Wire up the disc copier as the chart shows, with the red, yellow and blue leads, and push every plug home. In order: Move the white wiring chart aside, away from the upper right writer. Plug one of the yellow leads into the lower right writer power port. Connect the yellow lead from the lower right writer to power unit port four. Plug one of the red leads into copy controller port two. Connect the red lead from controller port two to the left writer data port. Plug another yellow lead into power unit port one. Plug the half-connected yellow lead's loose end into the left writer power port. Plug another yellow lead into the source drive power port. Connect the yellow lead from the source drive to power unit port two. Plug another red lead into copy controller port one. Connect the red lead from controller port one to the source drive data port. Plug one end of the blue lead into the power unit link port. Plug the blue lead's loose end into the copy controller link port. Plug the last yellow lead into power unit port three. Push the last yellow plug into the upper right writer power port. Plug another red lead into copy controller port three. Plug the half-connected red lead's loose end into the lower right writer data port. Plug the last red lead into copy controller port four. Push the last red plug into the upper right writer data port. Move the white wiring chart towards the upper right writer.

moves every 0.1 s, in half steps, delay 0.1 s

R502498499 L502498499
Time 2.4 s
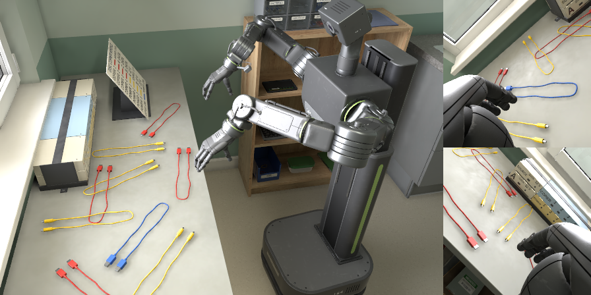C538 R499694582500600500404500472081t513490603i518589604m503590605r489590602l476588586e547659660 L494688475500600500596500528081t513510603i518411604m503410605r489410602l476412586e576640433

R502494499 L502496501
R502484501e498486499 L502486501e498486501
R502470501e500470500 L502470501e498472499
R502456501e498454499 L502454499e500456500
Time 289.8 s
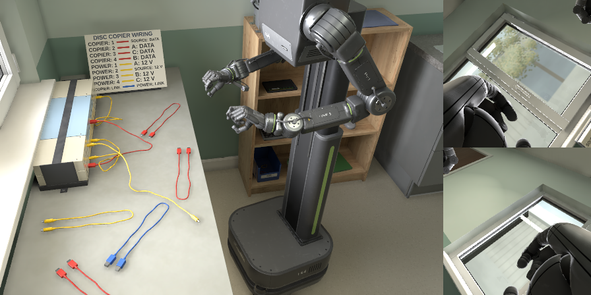C538 R487683566434549444481416449013t514521590i514558591m505536563r491534556l482533550e579665642 L507684517413549494549584477013t514478591i514442591m505463562r491466556l482467550e626665527

R500560500e503550493 L498560500e497552505
R500556500e501550496 L500554500e498550502
R500550500e500550500 L500548500e502548500
R500550500e500550500 L500550500e500550500
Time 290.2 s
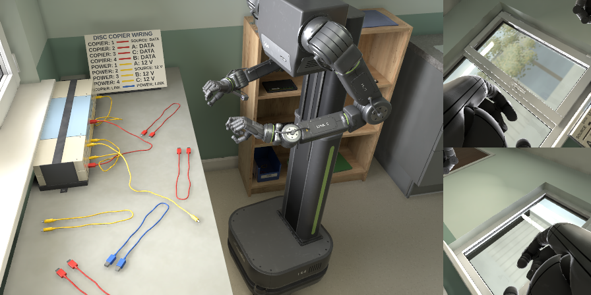C538 R487694566434549444481416449013t514521590i514558591m505536563r491534556l482533550e580675642 L507694517413549494549584477013t514478591i514442591m505463562r491466556l482467550e625675528

R500550500e500550500 L500552500e500550500
R498550498e500550500 L500550498e500550500
R498548498e498550502 L500546498e502548498
R500548498e498548502 L500546500e500548498
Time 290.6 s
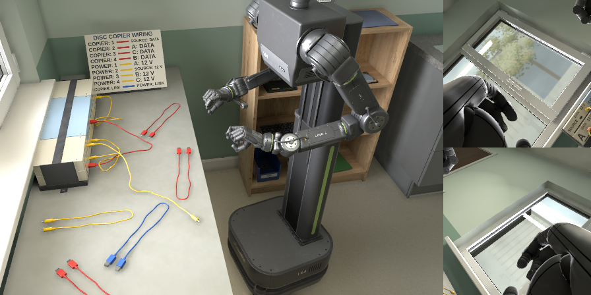C538 R487703566434549444481416449013t514521590i514558591m505536563r491534556l482533550e580684642 L507704517413549494549584477013t514478591i514442591m505463562r491466556l482467550e626684528

R500542500e499546504 L500544500e502548498
R500532500e498544509 L498534500e505544493
hold
hold
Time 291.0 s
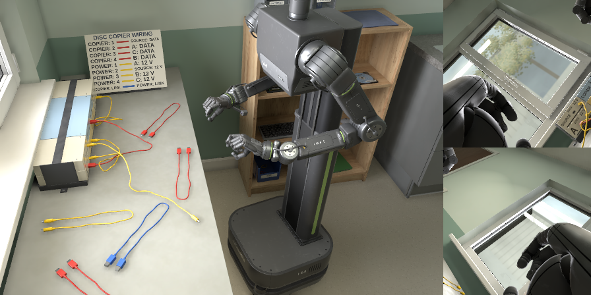C538 R487711566434549443481416449013t514521590i514558591m505536563r491534556l482533550e579693642 L507711517413549494549584477013t514478591i514442591m505463562r491466556l482467550e626693527

hold
hold
hold
E498500
E484499
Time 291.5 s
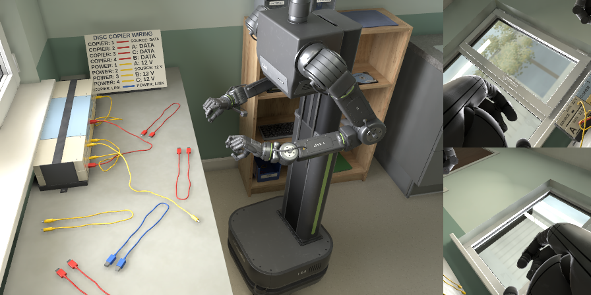C538 R487711566434549444481416449013t514521590i514558591m505536563r491534556l482533550e579694643 L507712517413549494549584477013t514478591i514442591m505463562r491466556l482467550e626694527

E458497
E426495
E394492
E370491
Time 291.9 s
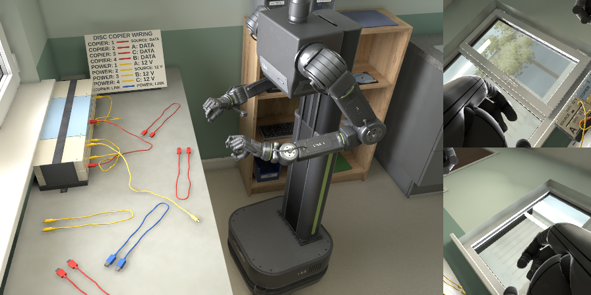C538 R487711566434549444481416449013t514521590i514558591m505536563r491534556l482533550e579694643 L507712517413549494549584477013t514478591i514442591m505463562r491466556l482467550e626694527

E355490
E352490
E360490
E380491
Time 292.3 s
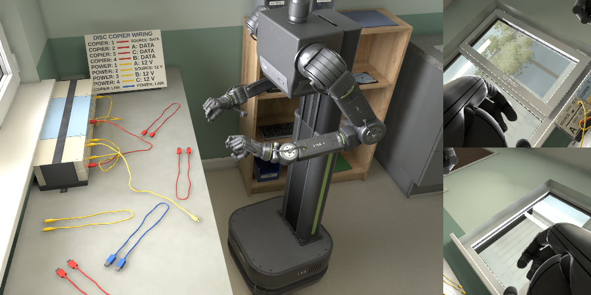C538 R487711566434549444481416449013t514521590i514558591m505536563r491534556l482533550e579694643 L507712517413549494549584477013t514478591i514442591m505463562r491466556l482467550e626694527

E410493
E445496
hold
hold
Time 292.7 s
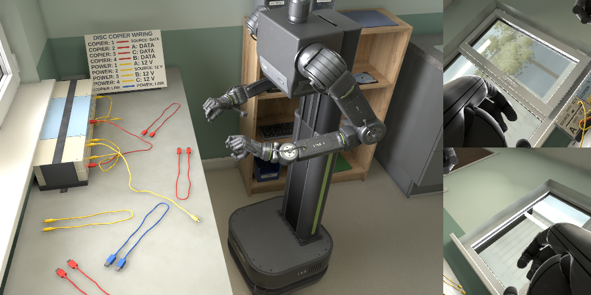C538 R487711566434549444481416449013t514521590i514558591m505536563r491534556l482533550e579694643 L507712517413549494549584477013t514478591i514442591m505463562r491466556l482467550e626694527

hold
hold
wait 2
R495494475503500492500
R488488448506500483500
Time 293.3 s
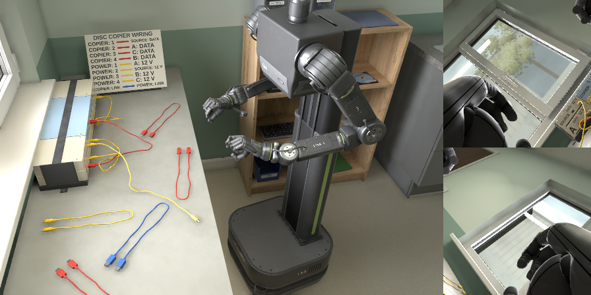C538 R487711566434549444481416449013t514521590i514558591m505536563r491534556l482533550e579694643 L507712517413549494549584477013t514478591i514442591m505463562r491466556l482467550e626694527

R480488413510500471500
R477498392513500463500
R476514382515500458500
R477524378520498456500
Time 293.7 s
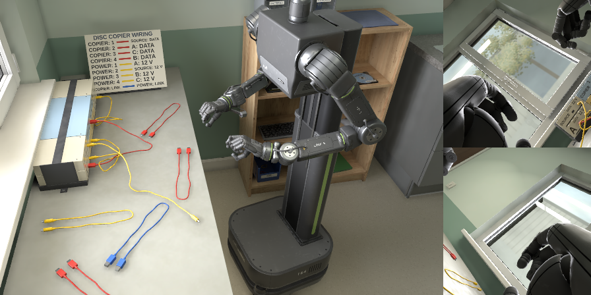C538 R484710551442561446469422446013t514521590i514558591m505536563r491534556l482533550e554700652 L507712517413549494549584477013t514478591i514442591m505463562r491466556l482467550e626694527

R479526373519496456500
R480524371519496456500
R480524371517496456500
R478526370517496456500 L502500500
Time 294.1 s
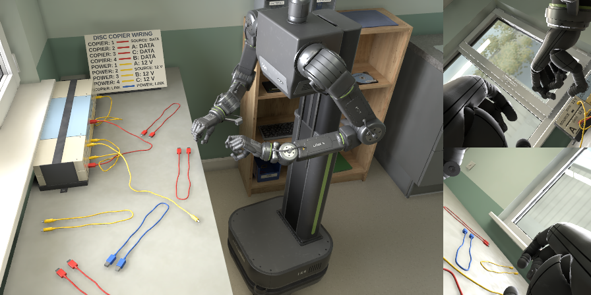C538 R480715529461580454449440438013t514521590i514558591m505536563r491534556l482533550e525707636 L506712517413550494549584477013t514478591i514442591m505463562r491466556l482467550e626694527

R477528372516496456500
R477530372516498456500
R479532373516498456500
R481536373516498456500e443450360
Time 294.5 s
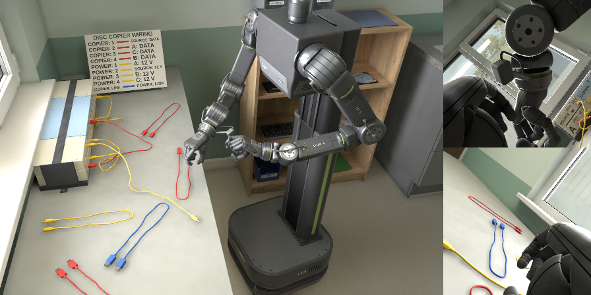C538 R476722506486591462437462433013t514521590i514558591m505536563r491534556l482533550e512707611 L507712516414550494550584477012t514478591i514444591m505463562r491466556l482467550e626694527

R481542375517500458500e434428365
R482546383515500458500e431410371
R483546409512500465500e449414391
R487542440509502473500e472430418
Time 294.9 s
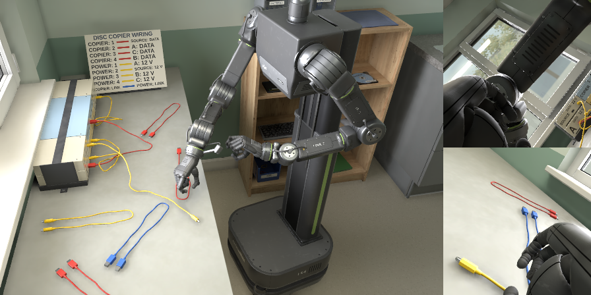C538 R474730483513595472431488429013t514521590i514558591m505536563r491534556l482533550e501695586 L507712517413550494549584477013t514478591i514443591m505463562r491466556l482467550e626694527

R493524471e488458452
R497508490
R500500500500500498500
hold
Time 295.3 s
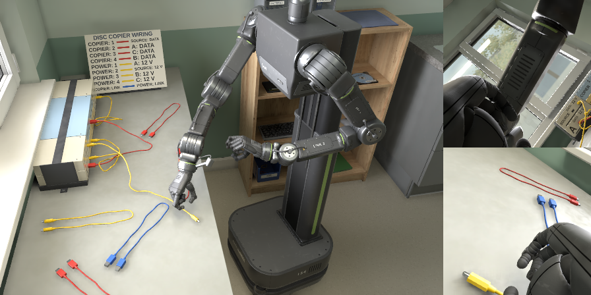C538 R472736475524594476430500429013t514521590i514558591m505536563r491534556l482533550e497686575 L507712516413550494549584477013t514478591i514443591m505463562r491466556l482467550e626694527

hold
R507510495e501496494
R511520491498502500500i500499500e501492488
R513528490e502488484
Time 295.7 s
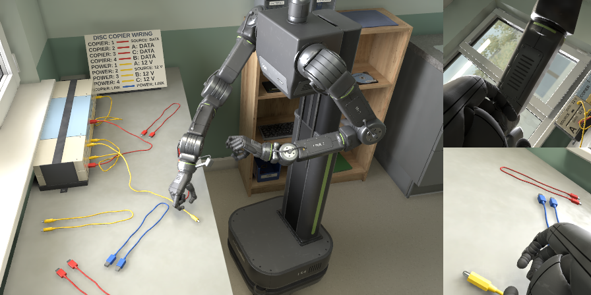C538 R473736475525594476430501429013t514521590i514558591m505536563r491534556l482533550e497685574 L507712517413550494549584477013t514478591i514443591m505463562r491466556l482467550e626694527

R511530491e502486482
R509530495500502502500e502490484
R504526500e503492488
R500520502e503492490
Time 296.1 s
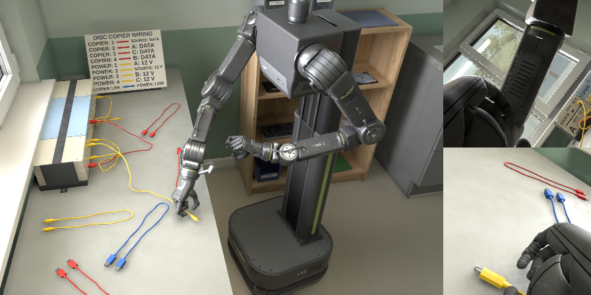C538 R475742473524594475429500430013t514521590i514557591m505536563r491534556l482533550e498683571 L507712517413550494549584477013t514478591i514443591m505463562r491466556l482467550e626694527

R500514502t500503500i500497500e501492490
R502510502t500505500i500495500e499494492
R502506502e497494496
Ri501495500e496494498
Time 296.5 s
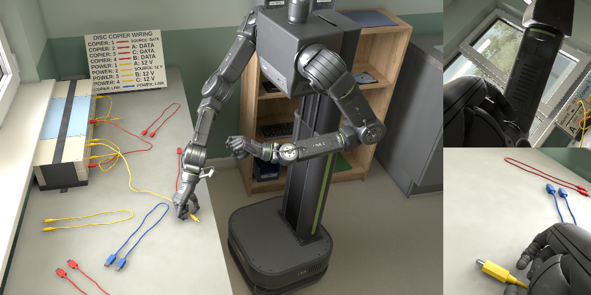C538 R475746473524594475429500430009t514524591i514555592m505536562r491534556l482533550e498682570 L507712517413550494549584477013t514478591i514443591m505463562r491466556l482467550e626694527

Ri501495500
Rt500501500i500495500
Rt500502500i500495500e492492499
Rt500503500i500495500
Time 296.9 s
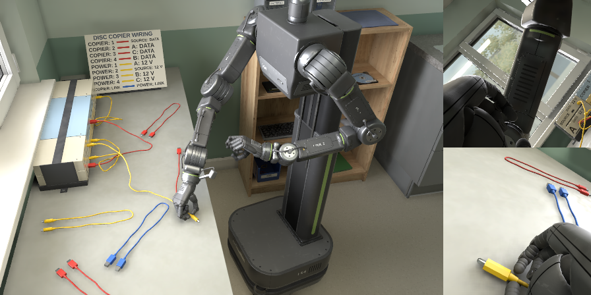C538 R475746473524594475429500430004t514527591i515549592m505536562r491534556l482533550e498681570 L507712517413550494549584477013t514478591i514443591m505463562r491466556l482467550e626694527

Rt501504500i501495500
Rt500504500i500495499
Rt501502499i501497498
Rt501509495i502490494m500500498r500500498l500500498
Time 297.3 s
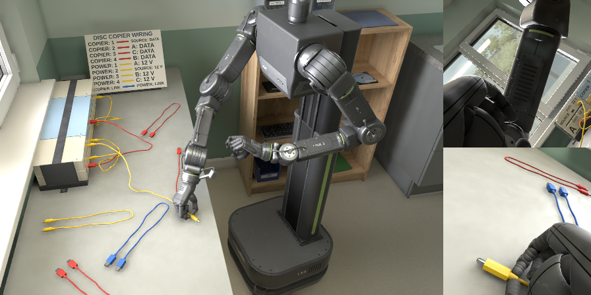C538 R475746473524594475428500430000t515529591i516545593m505536562r491534556l482533550e497680570 L507712517413550494549584477013t514478591i514443591m505463562r491466556l482467550e626694527

R500496502t502516491i503485489m501500497
R500490502t502517489i503483487r500500497l501500498e490492501
R502484502i503484488m500500497l501501498e483488504
R502476502t502517490m500500497r500500498e479488507
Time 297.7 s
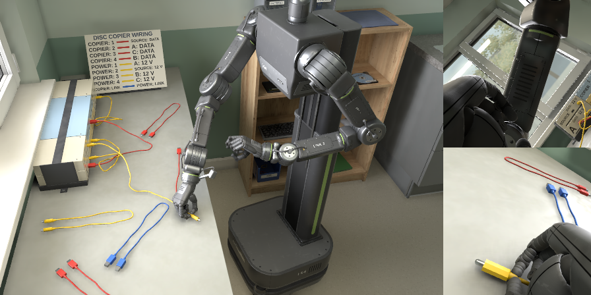C538 R474746473524594475428500430000t515531590i516543591m506536560r491534553l482533548e496680570 L507712517413550494549584477013t514478591i514443591m505463562r491466556l482467550e626694527

R502470502r500500498l500500498e476488511
R502464502m500500497r500500498l500500498e476488511
R502462502
R501472504t503517489m500500497r500500498l500500498
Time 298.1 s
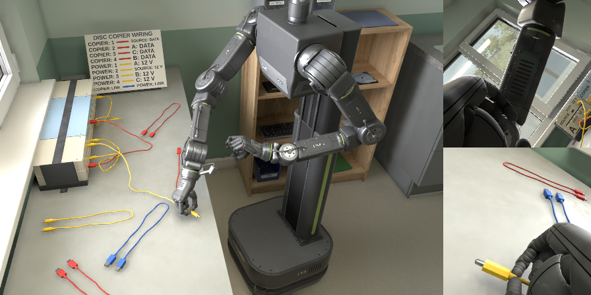C538 R475741473523594475428499430000t514531590i516543591m506536556r492534551l482534546e492678571 L507712517413550494549584477013t514478591i514443591m505463562r491466556l482467550e626694527

hold
hold
Rm500501499r500501498l500501499
hold
hold
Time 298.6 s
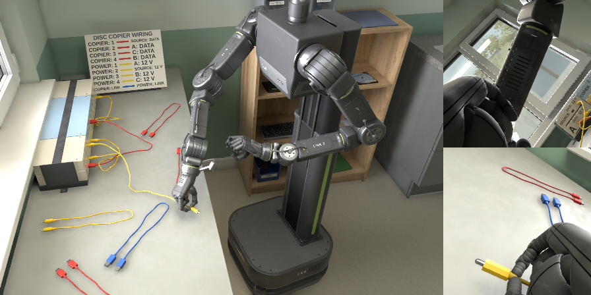C538 R475738473524594475429500430000t515531590i516543591m506537553r492535548l482534544e490677573 L507712517413550494549584477013t514478591i514443591m505463562r491466556l482467550e626694527

hold
hold
R503498504
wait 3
R488490519500508500500
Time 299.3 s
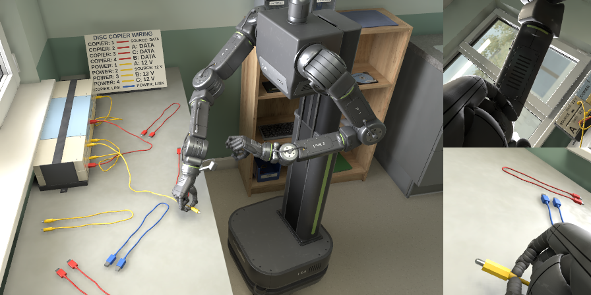C538 R475738473524594475429500430000t515531590i516543591m505537553r492535548l482535543e490677573 L507712517413550494549584477013t514478591i514443591m505463562r491466556l482467550e626694527

R473484539500516502500
R452480567502528502500e460504564
R437482585501534504500e457502575
R430484596501538504500e460504580
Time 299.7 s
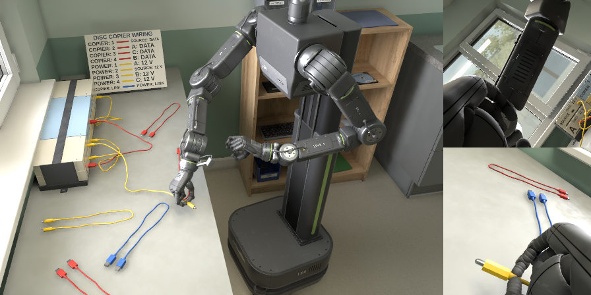C538 R470735479520594474423499437000t515531590i516543591m505537553r492535548l482535543e486678579 L507712516413550494549584477013t514478591i514443591m505463562r491466556l482467550e626694527

R427488600501540504500e468508579
R427492600501542504500e475508575
R427492600501542504500e479506570
R428494598501540504500e484504567
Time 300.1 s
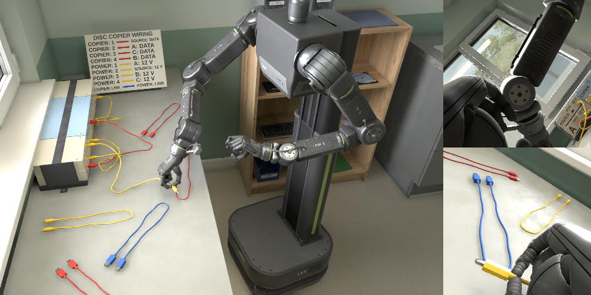C538 R457733496511595470409497458000t515531590i516543591m505537553r492535548l482535543e479679594 L507712517413550494549584477013t514478591i514443591m505463562r491466556l482467550e626694527

R428494598503540504500e488502563
R427494600504540502500e491500557
R427496600504542502500e491498553
R428496598501542504500e488490551
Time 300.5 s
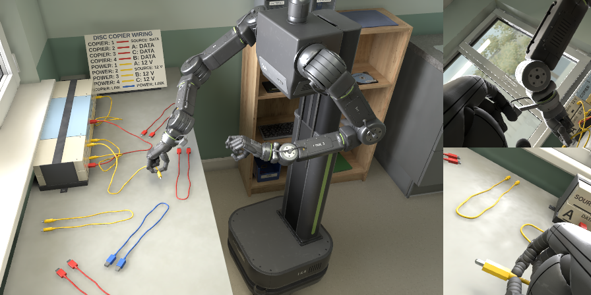C538 R443732514501595470402495482000t515531590i516543591m505537553r492535548l482535543e477680606 L507712517413550494549584477013t514478591i514443591m505463562r491466556l482467550e626694527

R428496598501542504500e488486547
R430494598503540504500e491488543
R430496598503540504500e495492538
R430496596503540504500e496492534
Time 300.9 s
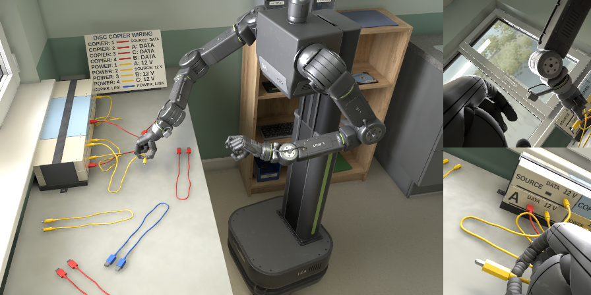C538 R429731532491596472401493508000t514531590i516543591m505537553r492535548l482535543e475678616 L507712517413550494549584477013t514478591i514443591m505463562r491466556l482467550e626694527

R428496596503542506500e497492528
R428496596503542506500e497492524
R428498598503542504500e498492520
R430496598501540504500e496492516
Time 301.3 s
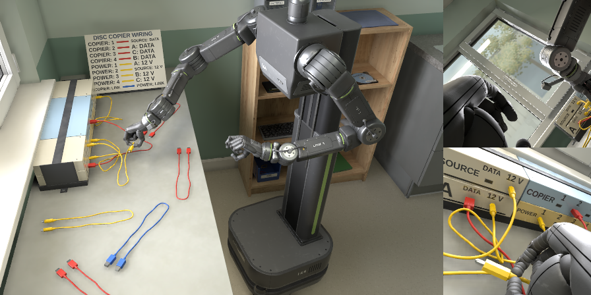C538 R415731550482596477406490534000t514531590i516543591m505537553r492535548l482535543e474676621 L506712517413550494549584477013t514478591i514443591m505463562r491466556l482467550e626694527

R430496596501540504500e495490509
R430496596503540506500e494490501
R430496592503540504500e493490493
R442496578501534504500e493492489
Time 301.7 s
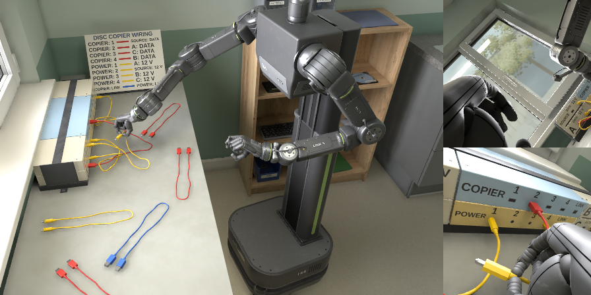C538 R401731568474595484418488556000t514531590i516543591m505537553r492535548l482535543e473674624 L507712517413550494549584477013t514478591i514443591m505463562r491466556l482467550e626694527

R456496559501526504500
R478498536
R492498515502508502500
hold
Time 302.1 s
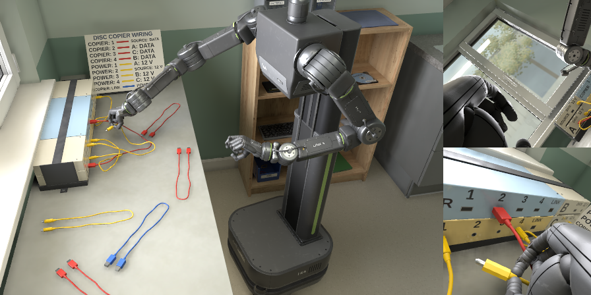C538 R392730581470595489429486569000t514531590i516543591m505537553r492535548l482535543e473673623 L506712517413550494549584477013t514478591i514443591m505463562r491466556l482467550e626694527

hold
hold
hold
hold
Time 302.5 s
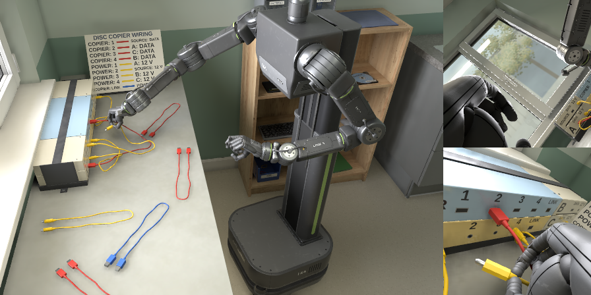C538 R392730581470595490431485570000t514531590i516543591m505537553r492535548l482535543e473673622 L506712517413550494549584477013t514478591i514443591m505463562r491466556l482467550e626694527

R500498496
hold
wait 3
R504498502 B500500501
R505498511 B501501503
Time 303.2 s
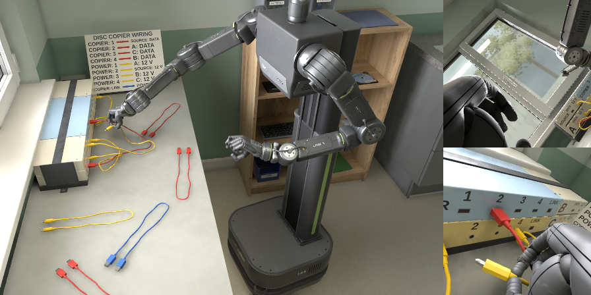C538 R392730580470595490430485570000t514531590i516543591m505537553r492535548l482535543e472673621 L506712517413550494549584477013t514478591i514443591m505463562r491466556l482467550e626694527

R505498521500502500500 B502502505
R506498531 B503503508
R507500541500504500500 B504504510
R509498550500506500500 B505505512
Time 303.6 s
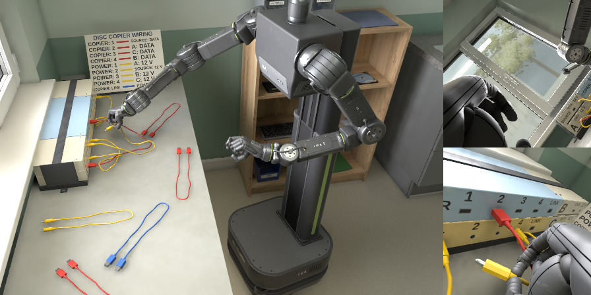C538 R392730580470595490430485570000t514531590i516543591m505537553r492535548l482535543e472673622 L507712515413550493550584477013t514478591i514443591m505463562r491466556l482467550e626694527

R511498560500508500500 B506506514
R514498569500508500500 B506507517
R516498576500508500500e510490562 B507508518
R516498582500510500500 B508509520
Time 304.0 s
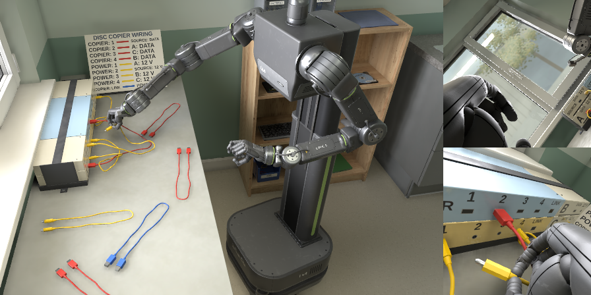C538 R391730579470595490430485570000t514531590i516543591m505537553r492535548l482535543e470673623 L508712509414550489551584480013t514478591i514443591m505463562r491466556l482467550e627694526

R517500589500510500500 B508509521
R517498594500510500500 B508509522
R518498599500510500500 B509509522
R519498599500512500500 B510510523
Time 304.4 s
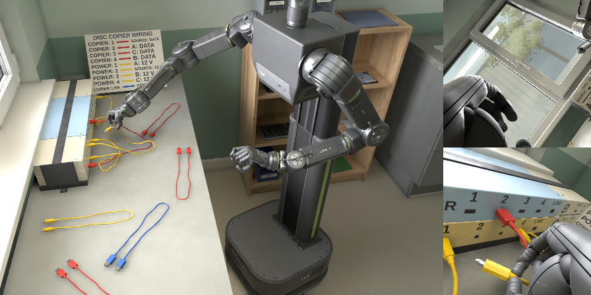C538 R392730579470595489430485569000t514531590i516543591m505537553r492535548l482535543e467671624 L511712500415550484552584483013t514478591i514443591m505463562r491466556l482467550e628694524

R517498598502512499500 B509510523
R518498597502512499500e519472566 B509510523
R520496598500512500500e518468564 B509509523
R520498595500510500500 B509509522
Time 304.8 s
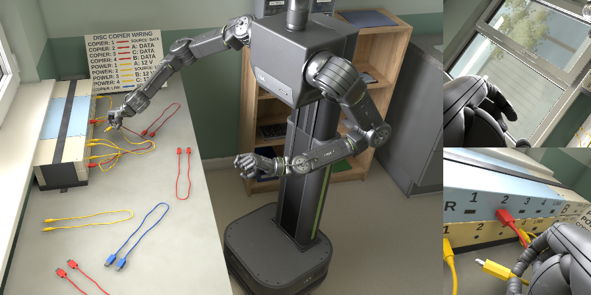C538 R391730579470595490430485570000t514531590i516543591m505537553r492535548l482535543e465668624 L514712490416550478553584487013t514478591i514443591m505463562r491466556l482467550e630694522

R516498590500510500500 B508509521
R514498584500510500500 B507508519
R516498577500510500500 B507507518
R515498571500508500500 B506507516
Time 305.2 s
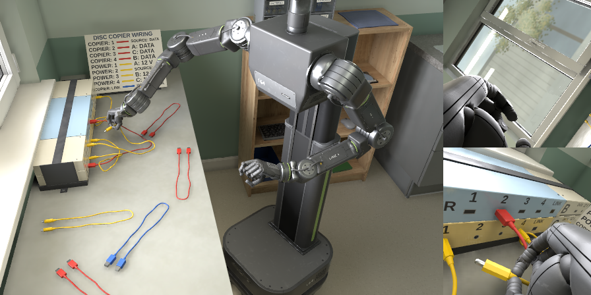C538 R391730579470595490430485570000t514531590i516543591m505537553r492535548l482535543e463662623 L517712481418550473554584490013t514478591i514443591m505463562r491466556l482467550e631694521

R512498561501506498500 B505506514
R510498552501506498500 B505505512
R510496542 B504504509
R508498532502504501500 B503503507
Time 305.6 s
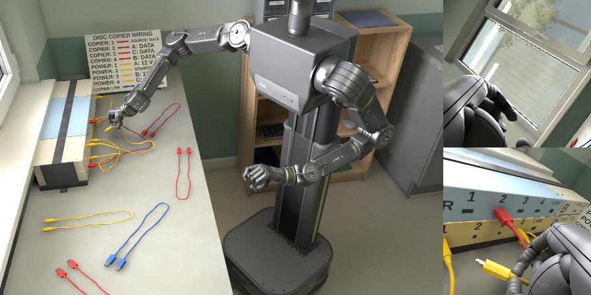C538 R392730580470595490430485570000t514531590i516543591m505537553r492535548l482535543e462658621 L520712475419550469554584492013t514478591i514443591m505463562r491466556l482467550e632694520

R505498522 B502502505
hold
R503498504
hold
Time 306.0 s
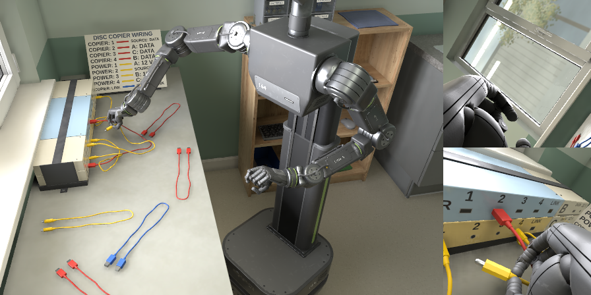C538 R392730580470595490430485570000t514531590i516543591m505537553r492535548l482535543e462656620 L521712473419550468554584493013t514478591i514443591m505463562r491466556l482467550e632694520

hold
hold
R503490499500508500500
R503484499501518503500
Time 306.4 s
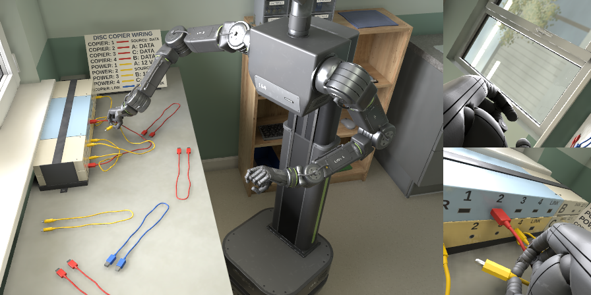C538 R392730581470595491430485570000t514531590i516543591m505537553r492535548l482535543e462656620 L521712473419550468554584493013t514478591i514443591m505463562r491466556l482467550e632694520

R503484499503528504500
R500494496503536504500
R496508494501538503500e470502451
R492520494501536503500e454478434
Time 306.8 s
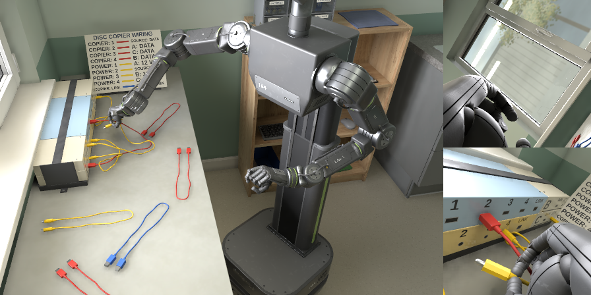C538 R392729581467594497444483581000t514531590i516543591m505537553r492535548l482535543e461658618 L521712473419550468554584493013t514478591i514443591m505463562r491466556l482467550e632694520

R484522497502536505500e450466423
R480522500504538506500e454478414
R477522498504540506500e465494411
R476524495504542506500e473510406
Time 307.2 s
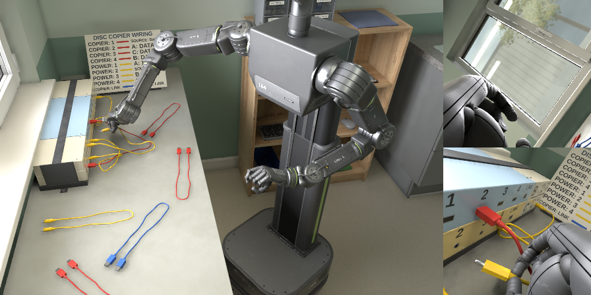C538 R388734580465593506465481592000t514531590i516543591m505537553r492535548l482535543e453654605 L521712473419550468554584493013t514478591i514443591m505463562r491466556l482467550e632694520

R480522495503538504500e485520418
R485518495501530503500e489522429
R493512497501520503500
hold
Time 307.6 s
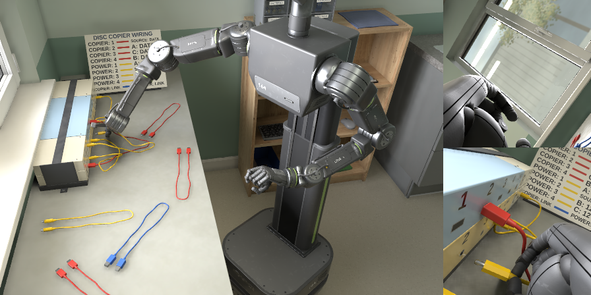C538 R384738580465592515487480597000t514531590i516543591m505537553r492535548l482535543e449657589 L521712473419550468554584493013t514478591i514443591m505463562r491466556l482467550e632694520

hold
hold
hold
hold
R497500501
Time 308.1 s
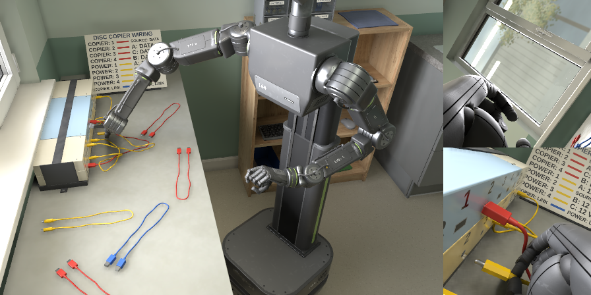C538 R384738580464592516490479597000t514531590i516543591m505537553r492535548l482535543e449658586 L521712473419550468554584493013t514478591i514443591m505463562r491466556l482467550e632694520

R493500501
R490500502
R490498502
R491498500
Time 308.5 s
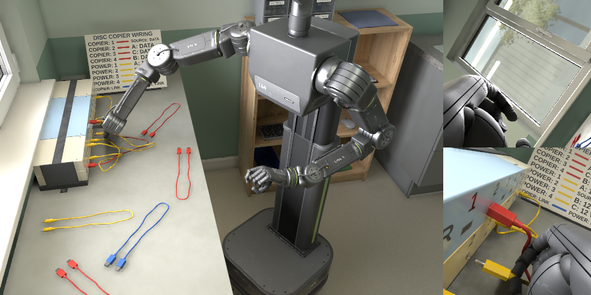C538 R382738580465592516490479597000t514531590i516543591m505537553r492535548l482535543e449659585 L521712473419550468554584493013t514478591i514443591m505463562r491466556l482467550e632694520

R492498498500500500500
R492498498
R493498497
R492498498
